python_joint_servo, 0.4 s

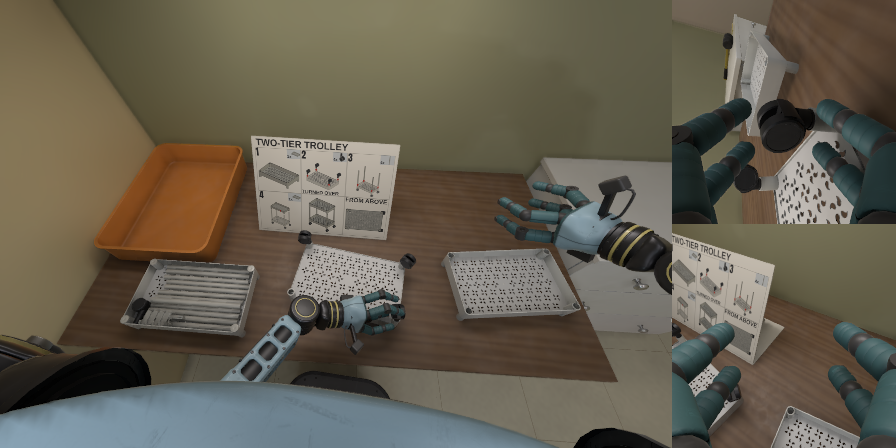R joints -21 38 27 129 79 -56 59, 471 -289 364, 75 52 -41, 57 -82 0, 69, tips 19 -43 131, 19 43 131, -19 43 131, -19 -43 131. L joints -16 1 -25 85 79 -47 -85, 321 -101 86, 23 -93 -29, -33 21 -92, 45, tips 19 31 131, 19 -31 131, -19 -31 131, -19 31 131. Torso joints 800. Base. Head 8 56. Camera 122 8 748, 55 8 -83, 14 -99 0
right.servo_j([-0.367, 0.670, 0.469, 2.250, 1.377, -0.969, 1.035])
right.gripper.move(0.069)
right.move_thumb(0.019, -0.043, 0.131)
right.move_index(0.019, 0.043, 0.131)
right.move_middle(-0.019, 0.043, 0.131)
right.move_ring(-0.019, -0.043, 0.131)
left.servo_j([-0.273, 0.016, -0.428, 1.486, 1.371, -0.829, -1.489])
left.gripper.move(0.045)
left.move_thumb(0.019, 0.031, 0.131)
left.move_index(0.019, -0.031, 0.131)
left.move_middle(-0.019, -0.031, 0.131)
left.move_ring(-0.019, 0.031, 0.131)
torso.move(0.800)
base.move(0.000, 0.000, 0.000)
head.move(0.140, 0.977)

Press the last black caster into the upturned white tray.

right.servo_j([-0.368, 0.670, 0.469, 2.250, 1.377, -0.969, 1.034])
left.servo_j([-0.411, 0.152, -0.375, 1.787, 1.316, -0.848, -1.309])
left.move_thumb(0.019, 0.030, 0.131)
